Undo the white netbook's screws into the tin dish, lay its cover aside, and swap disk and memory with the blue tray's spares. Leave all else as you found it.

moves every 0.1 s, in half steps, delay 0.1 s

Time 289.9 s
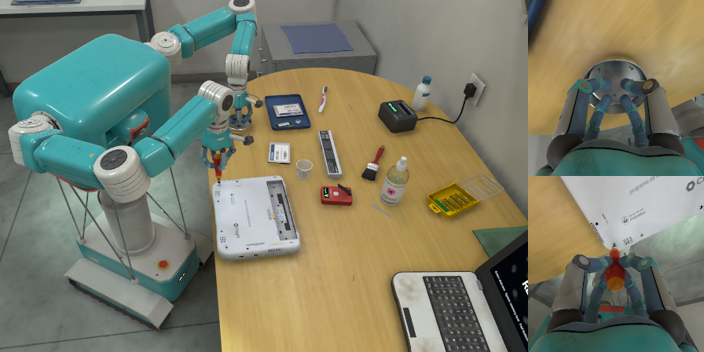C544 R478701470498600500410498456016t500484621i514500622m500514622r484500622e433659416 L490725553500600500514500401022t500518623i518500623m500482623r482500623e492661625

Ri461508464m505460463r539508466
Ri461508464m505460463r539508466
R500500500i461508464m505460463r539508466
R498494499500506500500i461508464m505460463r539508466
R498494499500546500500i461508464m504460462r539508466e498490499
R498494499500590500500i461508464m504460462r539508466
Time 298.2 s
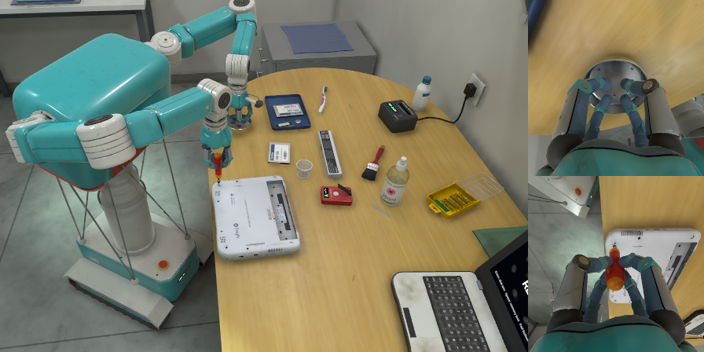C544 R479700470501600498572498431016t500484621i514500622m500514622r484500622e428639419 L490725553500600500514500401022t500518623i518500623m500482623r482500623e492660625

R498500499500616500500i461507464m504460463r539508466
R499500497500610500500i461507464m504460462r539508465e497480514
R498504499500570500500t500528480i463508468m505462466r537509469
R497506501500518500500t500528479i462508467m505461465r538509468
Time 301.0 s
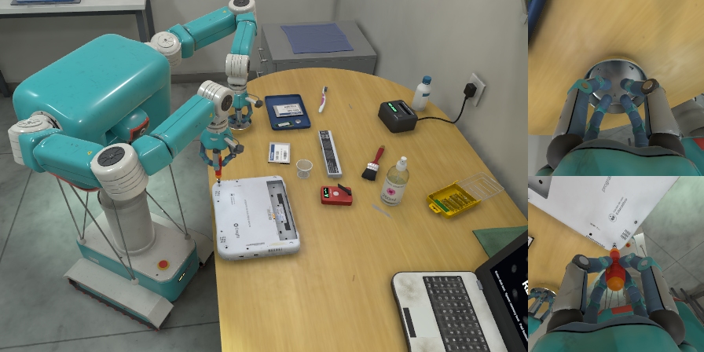C544 R478700470498600500400498492016t500484621i514500622m500514622r484500622e432657416 L490725553500600500514500401022t500518623i518500623m500482623r482500623e492661625

R500502500500420500500i461508465m505460463r539508466
R500498500500460500500i461508464m505460463r539508466
R500494500i461508464m504460462r539508466
R498492499i461508464m504460462r539508466
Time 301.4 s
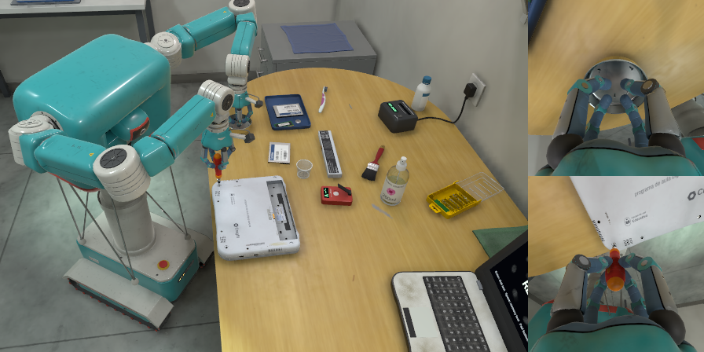C544 R479700470498600499416498446016t500484621i514500622m500514622r484500622e433658416 L490725553500600500514500401022t500518623i518500623m500482623r482500623e492661625

R497488501t500527480i463508468m505462466r537509469
R497486501t500523485i469509477m506467475r531510478
R499484502t500522486i470509478m506468475r530510480
R500484500i470509478m505464471r530510480
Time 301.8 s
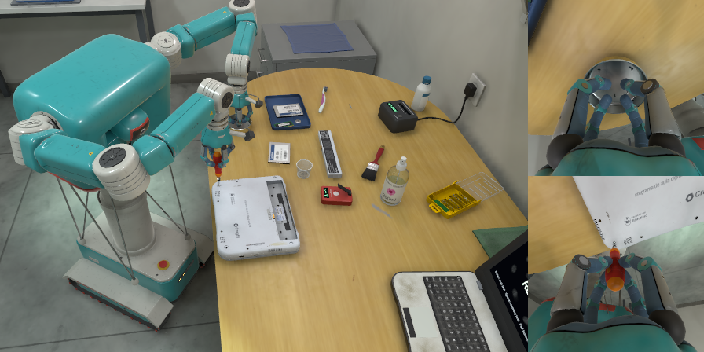C544 R478698470498600499416498446017t500484622i514500622m500515622r484500622e433658416 L490725553500600500514500401022t500518623i518500623m500482623r482500623e492661625

Ri470509478m505464469r530509479
Ri470509478m505464469r530509479
Ri470509478m505464470r530509479
Ri470509478m505464470r530509479
R497498501500506500500i470509478m505464470r530509479
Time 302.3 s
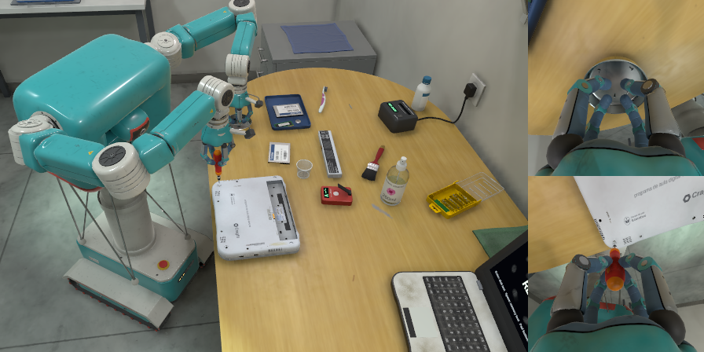C544 R479697470498600499416498446017t500484622i514500622m500514622r483500622e433657416 L490725553500600500514500401022t500518623i518500623m500482623r482500623e492661625

R497500501500544500500i470509478m505464470r530509479
R497502501500586500500i470509478m505464470r530509479e496492494
R496502500499606502500i470509478m505464470r530509479
R496500500499610502500t500524484i468508476m505463467r532509477
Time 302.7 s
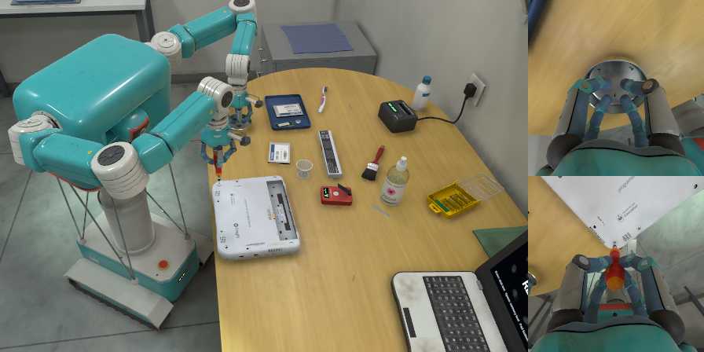C544 R478698470498600500401498485017t500484622i514500622m500514622r483500622e432656416 L490725553500600500514500401022t500518623i518500623m500482623r482500623e492660625

R497500503499612502500t500527481i465508471m504460462r535508472e494486498
R497498503500612500500t500529478i462507466m504458457r538508467
R497498503500610500500t500530477i461507464m504459458r540507465
R497498501500612500500i461507464m504460461r540507465e493482497
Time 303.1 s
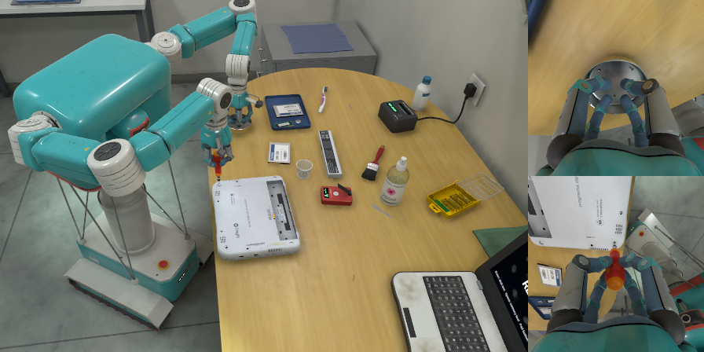C544 R478698470499600502422498562016t500484622i514500622m500514622r484500622e431653415 L490725553500600500514500401022t500518623i518500623m500482623r482500623e492661625

R499498502499610502500i461507464m505461463r539507465
R499498504499612502500i461507464m504460462r539507465
R499500502500612500500i461507464m504460461r539507465
R499500502500610500500i461507464m504460461r539507465e495480502
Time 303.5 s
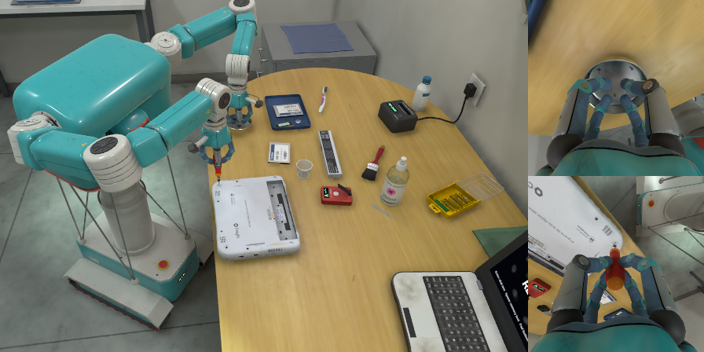C544 R478698471500600502492498600016t500484622i514500622m500514622r484500622e430650415 L490725553500600500514500401022t500518623i518500623m500482623r482500623e492661625

R499498502499610502500i461507464m504460461r539507465
R501498503499610502500i461507464m504460462r539507465
R501500503500612500500i461507464m504460462r539507465e495478507
R501498503500612500500i461507464m504460461r539507465
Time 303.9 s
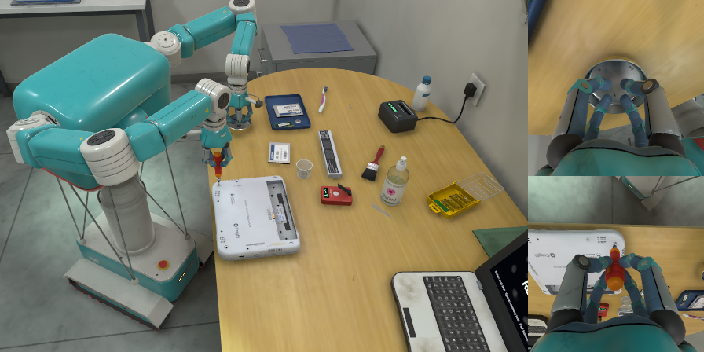C544 R478699471501600501567498574016t500484622i514500622m500514622r484500622e429646416 L490725553500600500514500401022t500518623i518500623m500482623r482500623e492660625

R499498502500612500500i461507464m504460461r539507465
R500498500500610500500i461507464m504460461r539507465e496480509
R500498500500610500500i461507464m504460462r539507465
R500498500500610500500i461507464m504460462r539507465
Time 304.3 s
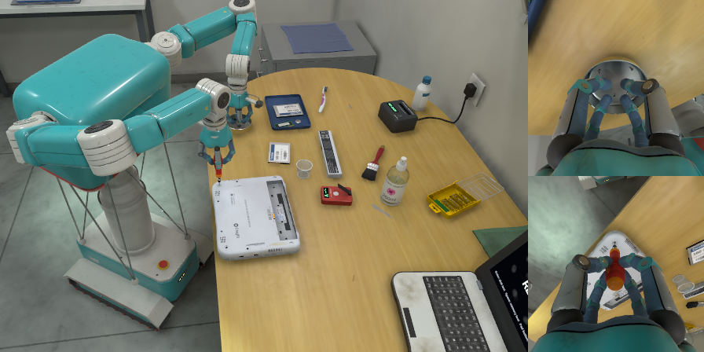C544 R479699470502600500600498501016t500484622i514500622m500514622r484500622e428642418 L490725553500600500514500401022t500518623i518500623m500482623r482500623e492661625

R500500500500612500500i461507464m504460461r539507465e497476514
R498500499499610502500i461507464m504460461r539507465
R498498499499610502500i461507464m504460461r539507465
R498500499500610500500i461507464m504460462r539507465e495478513
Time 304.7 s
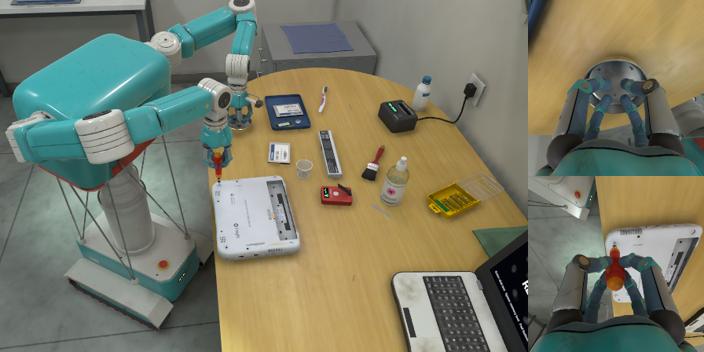C544 R479700470501600498569498427016t500484622i514500622m500514622r484500622e427637420 L490725553500600500514500401022t500518623i518500623m500482623r482500623e492660625

R498500499500610500500i461507464m504460462r539507465
R498502499500604500500i461507464m504460462r539508465
R498504499500566500500i461507464m504460461r539508465
R498506499500516500500i461507464m504460462r539508465
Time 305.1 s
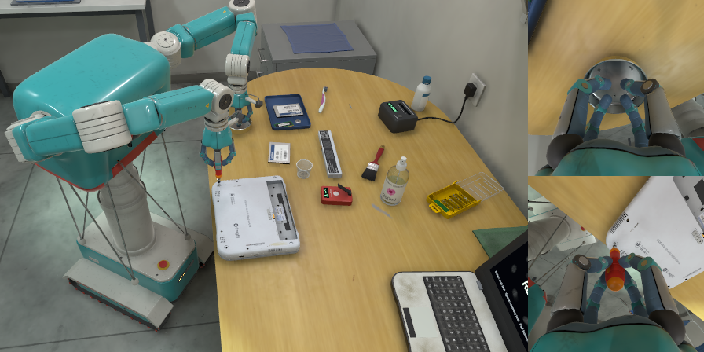C544 R479700470500600498499498400016t500484622i514500622m500514622r484500622e427633423 L490725553500600500514500401022t500518623i518500623m500482623r482500623e492660625

R497506501500456500500i461507464m504460462r539508465e505510498
R497506501500406500500i461507464m505461463r539508465
R497506501500384500500i461507464m505461463r539508465
R498506499500378500500i461507465m504460463r539508466e506526485
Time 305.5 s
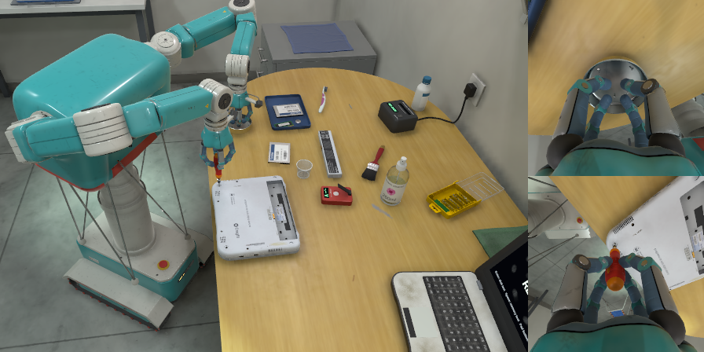C544 R479700470501600498538498408016t500484621i514500622m500514622r484500622e427634422 L490725553500600500514500401022t500518623i518500623m500482623r482500623e492661625

R497506501500376500500i461507464m504460462r539508465
R497506501500378500500i461507464m504460462r539508465
R497506501500378500500i461507464m505461463r539508465e507528488
R497506501501378498500i461507464m505461463r539508465
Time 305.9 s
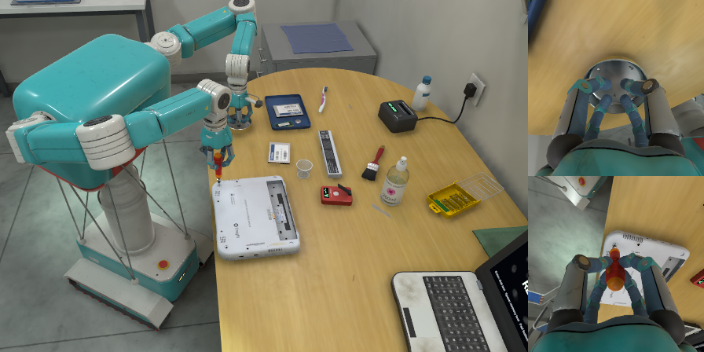C544 R479700471502600499595498470016t500484621i514500622m500514622r484500622e428639419 L490725553500600500514500401022t500518623i518500623m500482623r482500623e492661625

R496506500499378497500i461507465m504460463r539508466
R496504499498378499500i461507464m504460462r539508465e504526489
R496504499498378499500i461507465m504460463r539508466
R498506499500376500500i461507465m504460463r539508466
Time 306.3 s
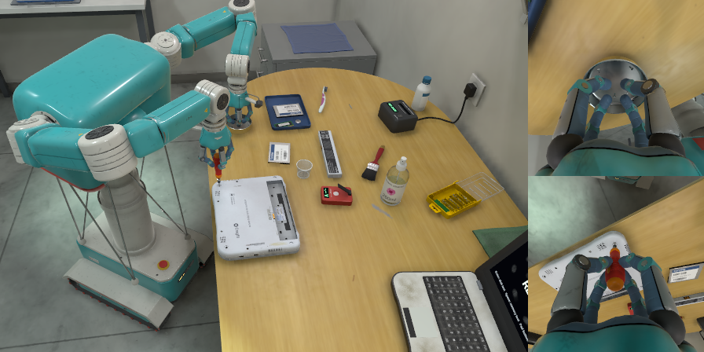C544 R478700471502600501584497554016t500484621i514500622m500514622r484500622e429644417 L490725553500600500514500401022t500518623i518500623m500482623r482500623e492661625

R497504497500376500500i461507465m504460463r539508466e507526494
R496504499500376500500i461507465m504460463r539508466
R498504499500378500500i461507465m504460463r539508466
R499504497499378497500i461507465m504460463r539508466e504522495
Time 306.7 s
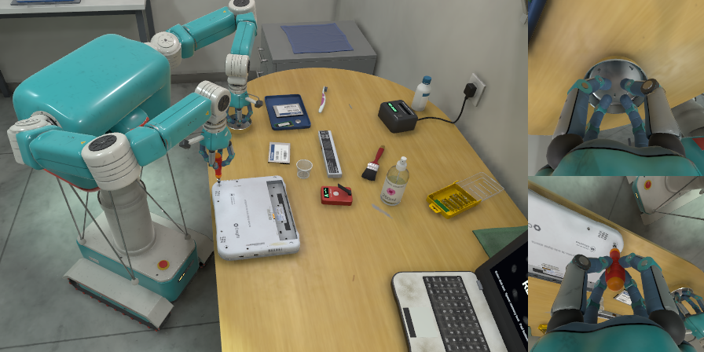C544 R478700471500600503511497599016t500484621i514500622m500514622r484500622e430649415 L490725553500600500514500401022t500518623i518500623m500482623r482500623e492661625

R499504497499376497500i461507464m504460462r539508465
R499504497500376500500i461507465m504460463r539508466
R501504498500378500500i461507465m505461463r539508466e506522500
R499504497498378499500i461507465m505461463r539508466
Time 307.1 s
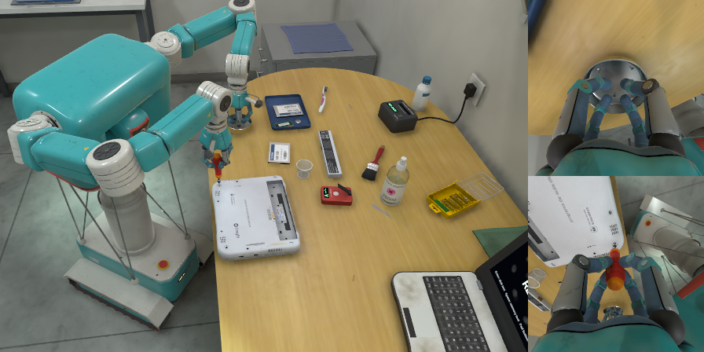C544 R478700470498600502430497571016t500484621i514500622m500514622r484500622e431653415 L490725553500600500514500401022t500518623i518500623m500482623r482500623e492660625

R499504497499378497500i461508465m504460463r539508466e506514502
R501504498501378498500i461508464m504460462r539508465
R501504498500376500500i461508465m504460463r539508466
R500504500500384500500i461508464m505461463r539508465
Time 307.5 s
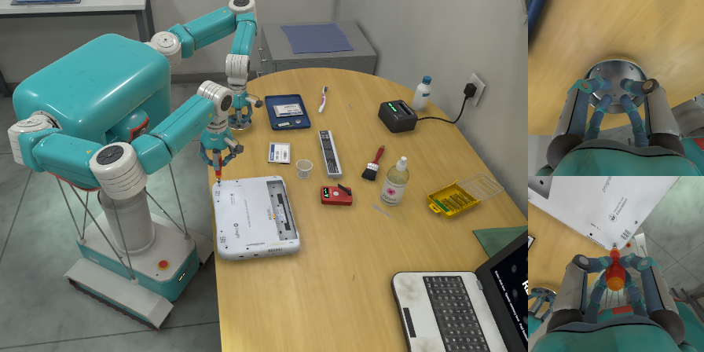C544 R478700470498600501400498492016t500484621i514500622m500514622r484500622e432656415 L490725553500600500514500401022t500518623i518500623m500482623r482500623e492660625

R500502500500420500500i461508465m504460463r539508466e502506501
R500498500500462500500i461508465m504460463r539508466
R500496500498486499500i461508464m504460462r539508465
R498492499498494499500i461508465m504460462r539508465
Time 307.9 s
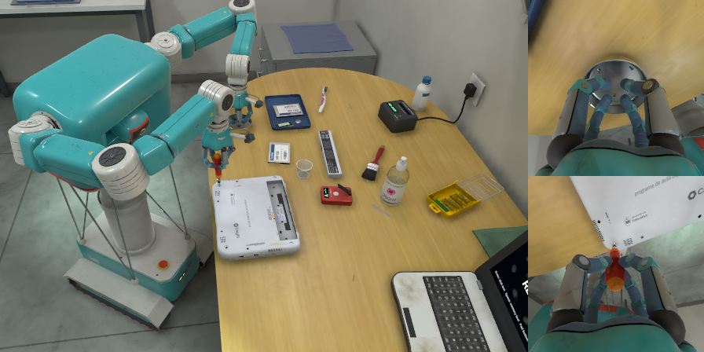C544 R479700470498600499415498447016t500484621i514500622m500514622r484500622e433657416 L490725553500600500514500401022t500518623i518500623m500482623r482500623e492661625

R498488499t500527480i463508468m505462466r537509469
R498486499t500523485i469509477m506467475r531510478
R499484502t500522486i470509478m506467475r530509479
R499484502i470509478m505464470r530509479
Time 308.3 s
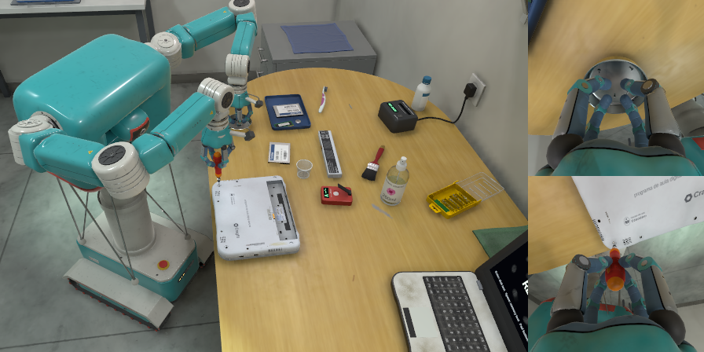C544 R478698470498600499416497446017t500484622i514500622m500515622r484500622e433656416 L490725553500600500514500401022t500518623i518500623m500482623r482500623e492661625

R497488501i470509478m505464469r530509479
Ri470509478m505464469r530509479
Ri470509478m505464470r530509479
Ri470509478m505464470r530509479
R499498502500508500500i470509478m505464470r530509479
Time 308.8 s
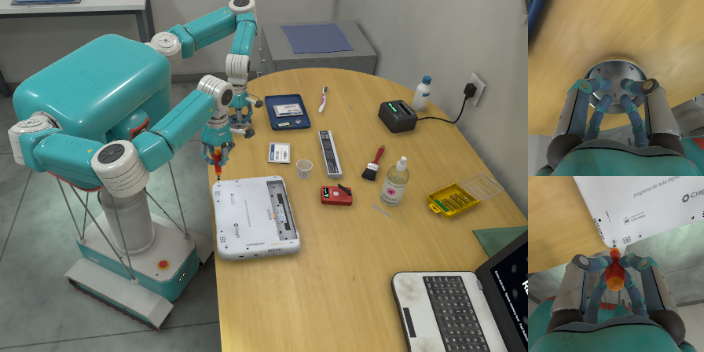C544 R478697470498600499416498446017t500484622i514500622m500514622r484500622e433655417 L490725553500600500514500401022t500518623i518500623m500482623r482500623e492661625

R497500501500546500500i470509478m505464470r530509479
R497504501500586500500i470509478m505464470r530509479
R497502501500606500500i470509478m505464470r530509479e495492496
R497500501500610500500t500526483i467508474m505462465r534509475
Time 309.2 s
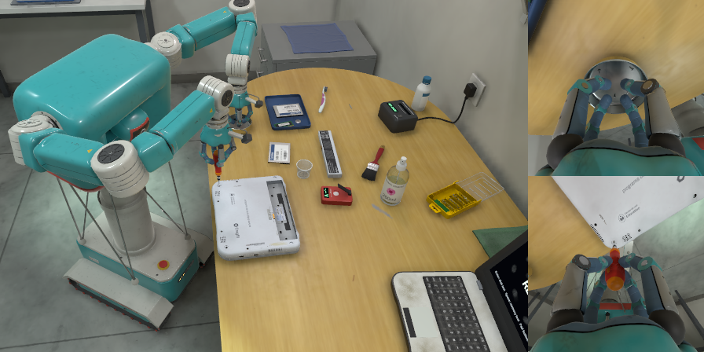C544 R478697470498600499403498475017t500484622i514500622m500514622r484500622e432655416 L490725553500600500514500401022t500518623i518500623m500482623r482500623e492661625

R496498500500610500500t500528480i464507469m504459460r537508470e493486495
R497500501500610500500t500530476i461507464m504458455r540507465
R497498501500612500500i461507464m504459458r540507465e494486498
R499498504502610501500i461507464m505461463r539507465
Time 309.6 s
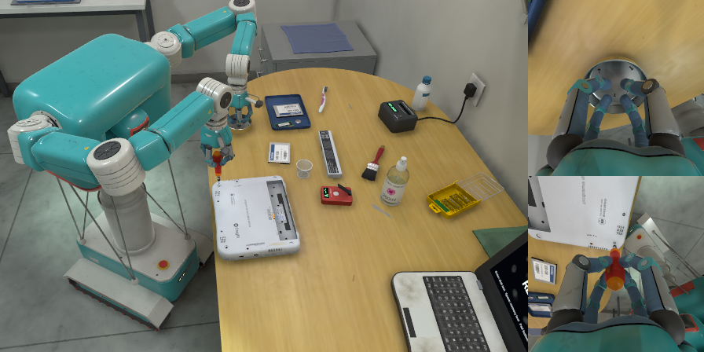C544 R478698470498600501416498554016t500484622i514500622m500514622r484500622e431653415 L490725553500600500514500401022t500518623i518500623m500482623r482500623e492660625

R499498504501610503500i461507464m505461464r539507465e494482500
R499498504499612502500t500530477i461507465m505460463r539507466
R499498502498612499500i461507464m504460461r539507465
R499500502500612500500i461507464m504460461r539507465e495482502
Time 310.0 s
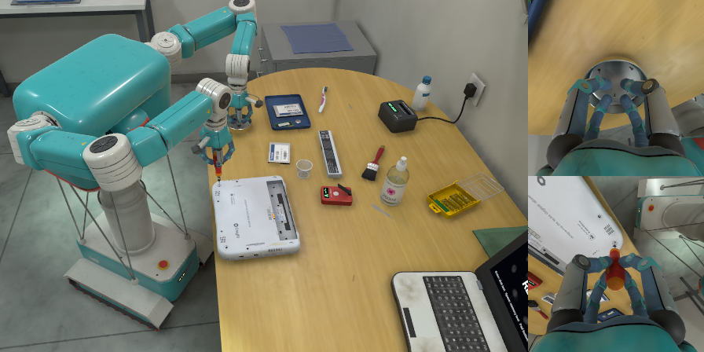C544 R478698470500600502482498598016t500484621i514500622m500514622r484500622e430649415 L490725553500600500514500401022t500518623i518500623m500482623r482500623e492660625

R499498502500610500500i461507464m504460462r539507465
R499498502499610502500i461507464m504460462r539507465
R499498502500610500500i461507464m504460462r539507465e495478507
R499500502500612500500i461507464m504460462r539507465
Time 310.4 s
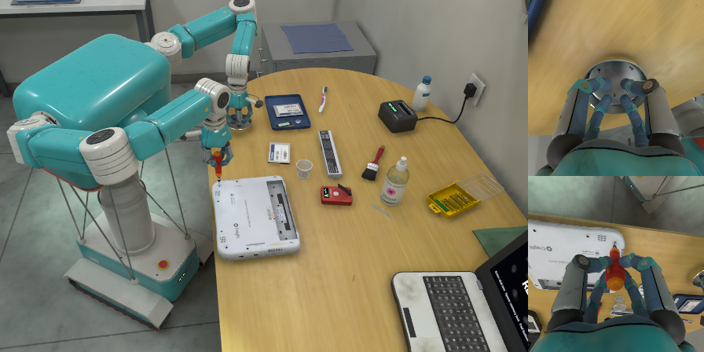C544 R478699471502600501559498580016t500484621i514500622m500514622r484500622e429645416 L490725553500600500514500401022t500518623i518500623m500482623r482500623e492661625

R499498502500612500500i461507464m504460462r539507465e495476509
R500500500502610501500i461507464m504460462r539507465
R502498501500612500500i461507464m504460462r539507465e496478511
R500500500499612502500i461507464m504460462r539507465
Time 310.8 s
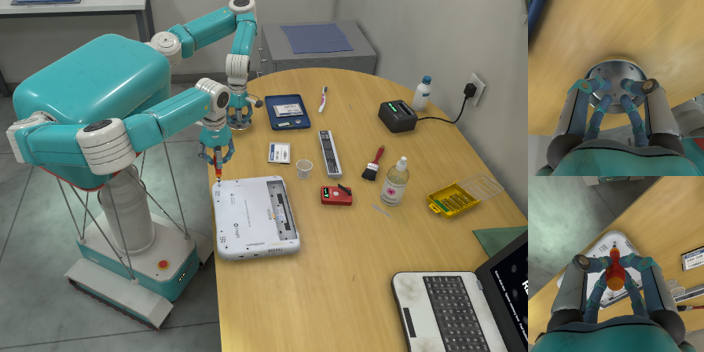C544 R479699471502600500599498511016t500484621i514500622m500514622r484500622e428641418 L490725553500600500514500401022t500518623i518500623m500482623r482500623e492660625

R500498500499610502500i461507464m504460462r539508465e496476516
R500498500500610500500i461507464m504460462r539508465
R498498499500610500500i461507464m504460462r539508465
R498500499500612500500i461507464m504460462r539508465e494476515
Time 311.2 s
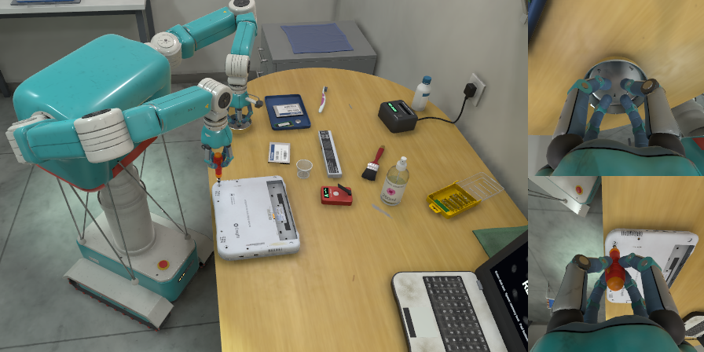C544 R479699470501600498576498435016t500484621i514500622m500514622r484500622e427636421 L490725553500600500514500401022t500518623i518500623m500482623r482500623e492661625

R498500499500610500500i461507464m504460462r539508465
R498502499499604502500i461507464m504460462r539508465
R498504499499566502500i461507464m504460462r539508465
R497506501500516500500i461507464m504460462r539508465
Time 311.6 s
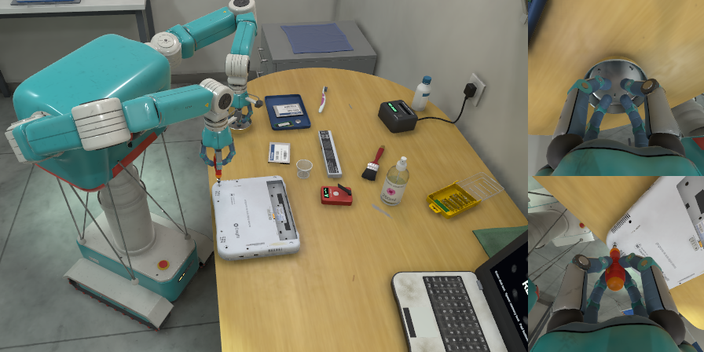C544 R479700470500600498505498400016t500485621i514500622m500514622r484500622e426631424 L490725553500600500514500401022t500518623i518500623m500482623r482500623e492661625

R497508501500456500500i461507464m504460462r539508465e502508494
R497506501500406500500i461507465m505461463r539508466e505520487
R497506501500382500500i461507465m505461464r539508466
R498506499500378500500i461507465m504460463r539508466
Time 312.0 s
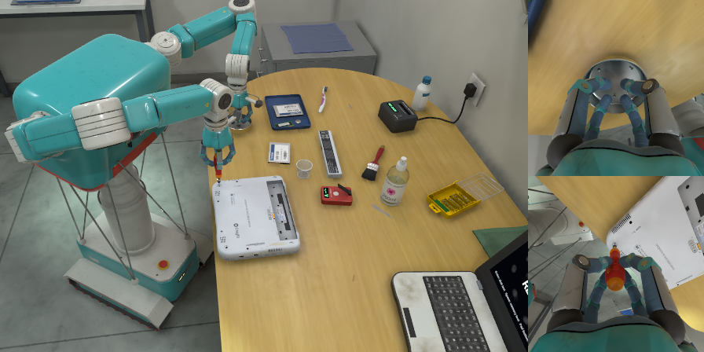C544 R479700470501600498528498404016t500485621i514500622m500514622r484500622e426632423 L490725553500600500514500401022t500518623i518500623m500482623r482500623e492661625

R497506501500378500500i461507465m504460463r539508466e506528483
R497506501500376500500i461507465m504460463r539508466
R497506501500376500500i461507464m505461463r539508465
R496506499500378500500t500529478i461507465m505461463r539508466e504528484
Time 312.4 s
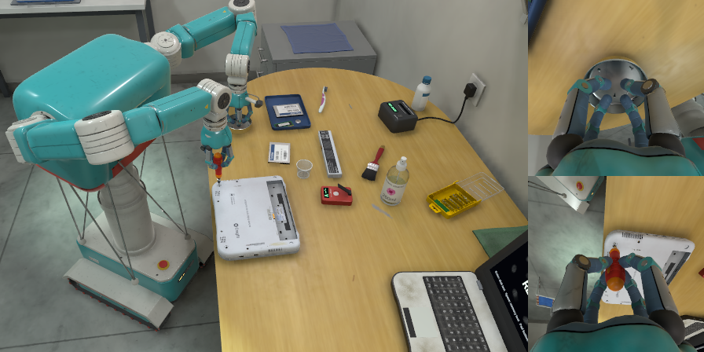C544 R479700471502600499592498460016t500485621i514500622m500514622r484500622e428638420 L490725553500600500514500401022t500518623i518500623m500482623r482500623e492661625

R496506499500378500500i461507465m504460463r539508466
R496506500500378500500i461507465m504460463r539508466
R496506499500378500500i461507465m504460463r539508466e504526489
R496504499501378498500i461507465m504460463r539508466
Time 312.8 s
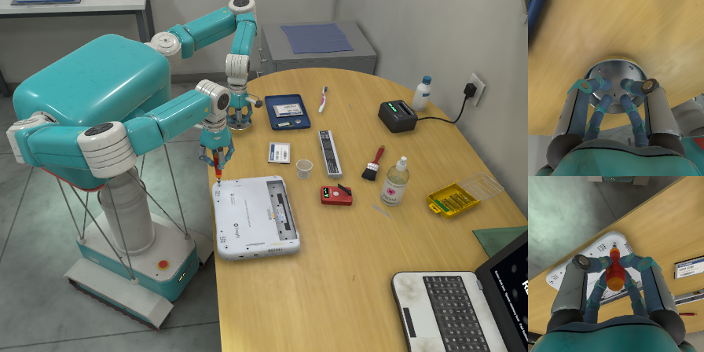C544 R478700471502600501589498545016t500484621i514500622m500514622r484500622e429644417 L490725553500600500514500401022t500518623i518500623m500482623r482500623e492661625

R496504499501376498500i461507465m504460463r539508466
R499504497498376499500i461507464m504460462r539508465e505524493
R499504497498378499500i461507465m504460463r539508466
R498504499498378499500i461507465m504460463r539508466
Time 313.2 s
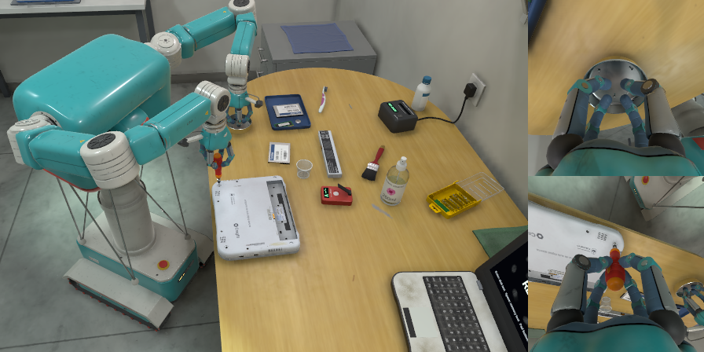C544 R478700470501600502522497598016t500484621i514500622m500514622r484500622e429648415 L490725553500600500514500401022t500518623i518500623m500482623r482500623e492661625

R499504497500378500500i461507465m504460463r539508466e507524498
R499504497500378500500i461507465m504460463r539508466
R499504497501376498500i461508465m504460463r539508466
R499504497501378498500i461508465m504460463r539508466e507518503
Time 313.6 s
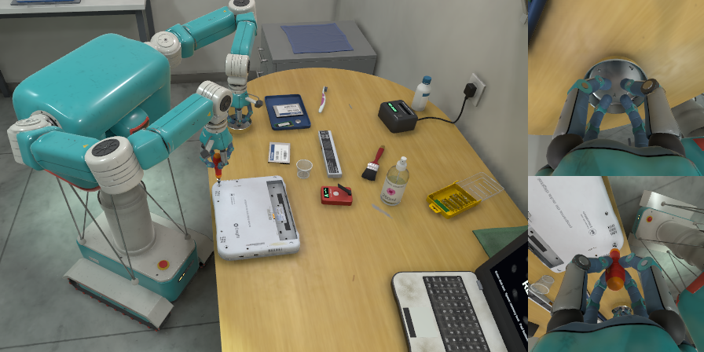C544 R478700470499600502438497579016t500484621i514500622m500514622r484500622e431652415 L490725553500600500514500401022t500518623i518500623m500482623r482500623e492660625

R501504498498378499500i461508465m504460462r539508465
R500504500498378499500i461508465m504460463r539508466
R500504500501376498500i461508465m504461463r539508466e506516502
R501504498501384498500i461508465m504460463r539508466
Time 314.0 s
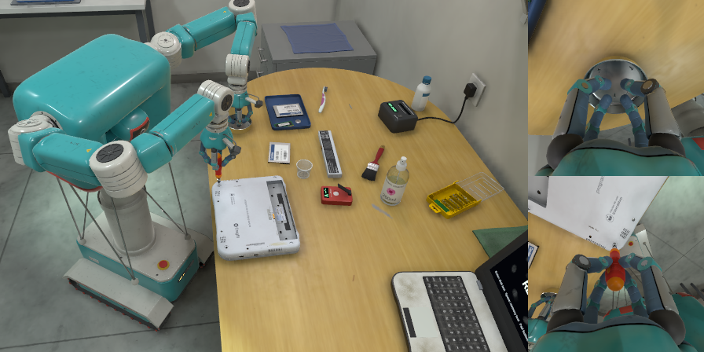C544 R478700470498600500400498502016t500484621i514500622m500514622r484500622e432656416 L490725553500600500514500401022t500518623i518500623m500482623r482500623e492661625

R500502500500420500500i461508465m504460462r539508465
R500498500500460500500i461508465m504460462r539508465
R498496499500484500500i461508465m504460462r539508465
R498492499i461508465m504460462r539508465
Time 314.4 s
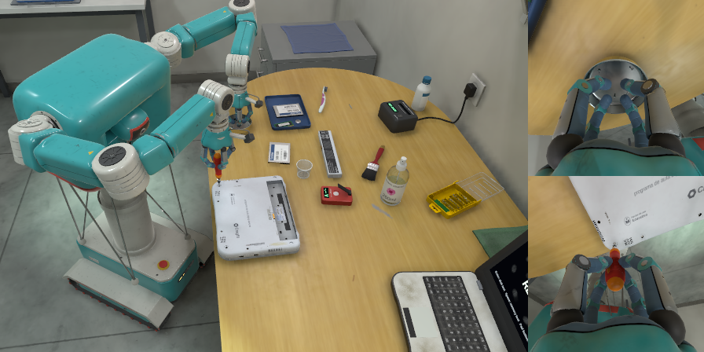C544 R478700470498600499415498448016t500484621i514500622m500514622r484500622e433657416 L490725553500600500514500401022t500518623i518500623m500482623r482500623e492661625

R498488499t500527480i463508468m505462466r537509469
R500486500t500523485i469509477m506467475r531510478
R499484502t500522486i470509479m506467475r530509480
R497484501i470509478m505464470r530509479
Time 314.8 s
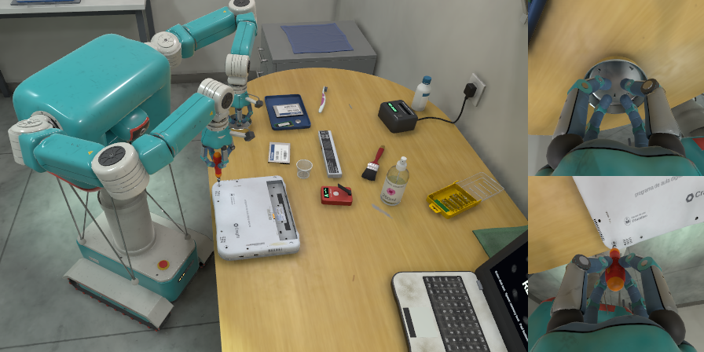C544 R478699470498600499416498445017t500484621i514500622m500515622r484500622e433656416 L490725553500600500514500401022t500518623i518500623m500482623r482500623e492660625

R497488501i470509478m505464469r530509479
Ri470509478m505464469r530509479
Ri470509478m505464469r530509479
Ri470509478m505464469r530509479
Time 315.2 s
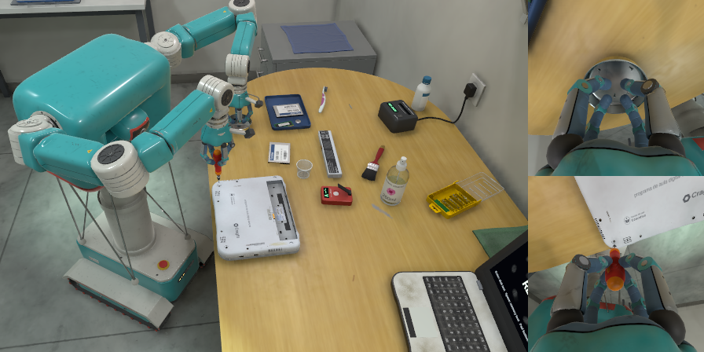C544 R478697470498600499416498445017t500484622i514500622m500514622r484500622e432656416 L490725553500600500514500401022t500518623i518500623m500482623r482500623e492660625

R497498501500508500500i470509478m505464469r530509479
R497500501500546500500i470509478m505464469r530509479
R498504499499586502500i470509478m505464469r530509479e494486498
R497502501499608502500i470509478m505464469r530509479
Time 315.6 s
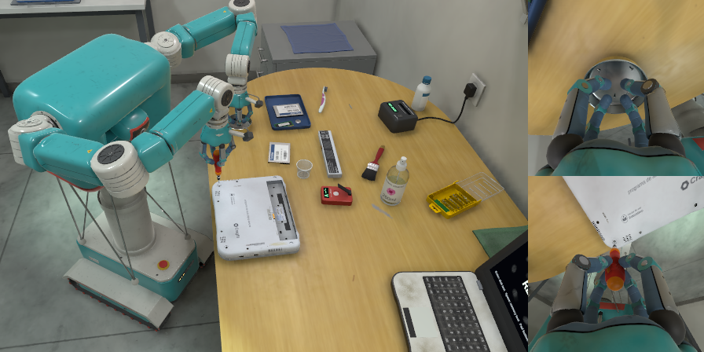C544 R478697470498600500406498466017t500484622i514500622m500514622r484500622e432656416 L490725553500600500514500401022t500518623i518500623m500482623r482500623e492660625

R497500501500612500500t500526483i467508474m505462465r534509475
R497498501500612500500t500528480i464507469m504459460r537508470
R497498501499610502500t500530476i461507464m504458455r540507465
R497498503499610502500i461507464m504459458r540507465e494480500
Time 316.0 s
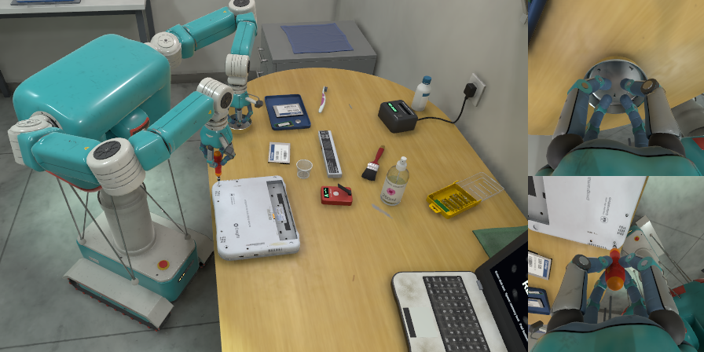C544 R478698470498600502411497545017t500484622i514500622m500514622r484500622e431653415 L490725553500600500514500401022t500518623i518500623m500482623r482500623e492661625

R497500503500610500500i461507464m504461462r539507465
R499498502500610500500t500530477i461507464m505461464r539507465
R499500502499610502500i461507464m504460462r539507465
R499498504499612502500i461507464m504460461r539507465e494478504
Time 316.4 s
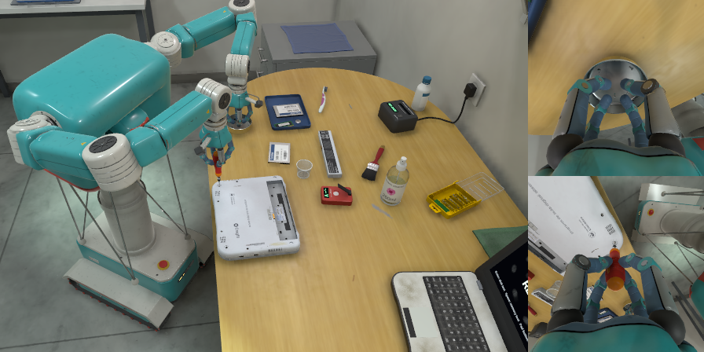C544 R478698470500600503471497596016t500484621i514500622m500514622r484500622e430649415 L490725553500600500514500401022t500518623i518500623m500482623r482500623e492660625

R499498504500612500500i461507464m504460461r539507465
R499498502500612500500i461507464m504460462r539507465
R499500502499610502500i461507464m504460462r539507465e495478507
R499500502499610502500i461507464m504460462r539507465
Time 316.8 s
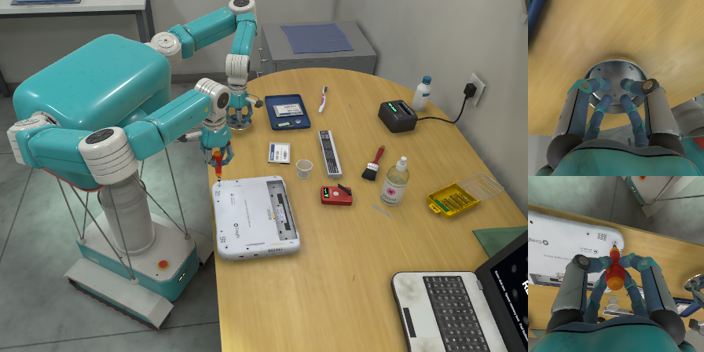C544 R478699471501600502551498586016t500484621i514500622m500514622r484500622e429645416 L490725553500600500514500401022t500518623i518500623m500482623r482500623e492661625

R501498503500612500500i461507464m504460462r539507465
R500500500500612500500i461507464m504460461r539507465e498478512
R500498500500612500500i461507464m504460461r539507465
R500498500500610500500i461507464m504460462r539507465
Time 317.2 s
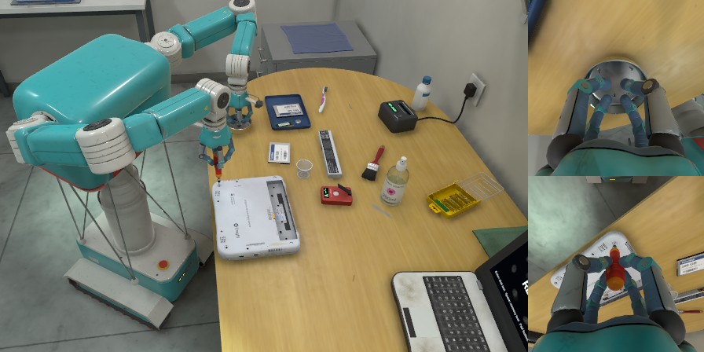C544 R479699470502600500598498521016t500484621i514500622m500514622r484500622e428640418 L490725553500600500514500401022t500518623i518500623m500482623r482500623e492661625

R500498500499610502500i461507464m504460462r539507465e497478514
R500498500499610502500i461507464m504460462r539508465
R499498502500612500500i461507464m504460461r539508465
R498500499500610500500i461507464m504460461r539508465e494476515
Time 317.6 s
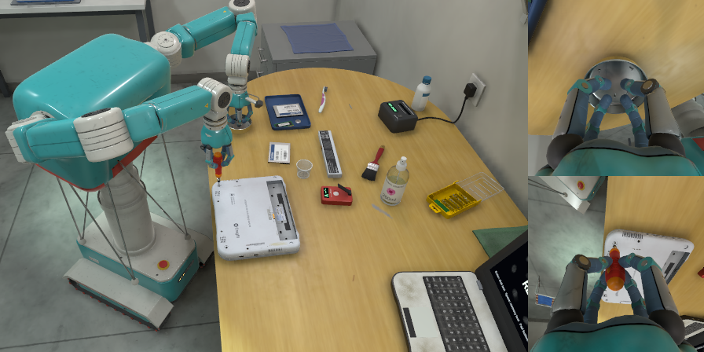C544 R479699470501600498582498443016t500484621i514500622m500514622r484500622e427636421 L490725553500600500514500401022t500518623i518500623m500482623r482500623e492660625

R498500499500610500500i461507464m504460462r539508465
R498500499500610500500i461507464m504460462r539508465
R498502499499604502500i461507464m504460462r539508465e496480518
R498504499499566502500i461507464m504460462r539508465
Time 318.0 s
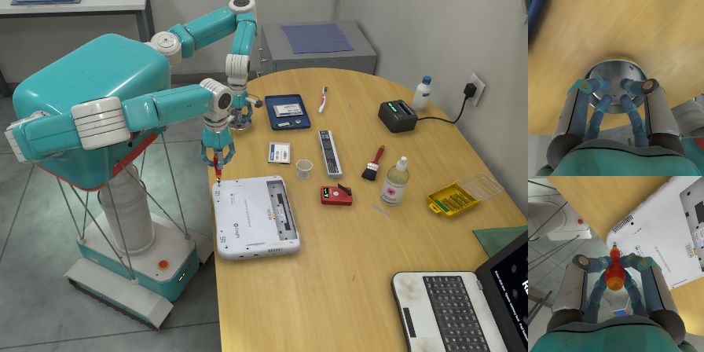C544 R479700470500600498514498401016t500484621i514500622m500514622r484500622e426631424 L490725553500600500514500401022t500518623i518500623m500482623r482500623e492660625

R497506501500516500500i461507464m504460462r539508465
R497508501500456500500i461507464m504460462r539508465
R499506502500406500500i461507464m504460462r539508465
R499506502500382500500i461507464m505461463r539508465e507528481
